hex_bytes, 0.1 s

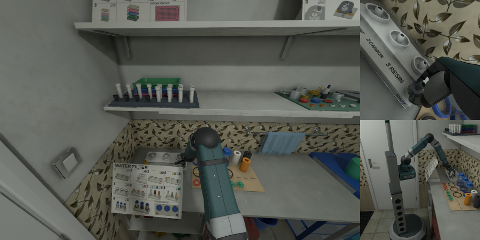R 28 780 646, 0 100 0, -16 0 99, 20, tips 14 22 124, 15 70 126, 7 45 70. Base. Camera 847, 0 50 86, 100 0 0

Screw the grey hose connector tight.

800800800800800800C177BC80B8008427F0800800800800800800800
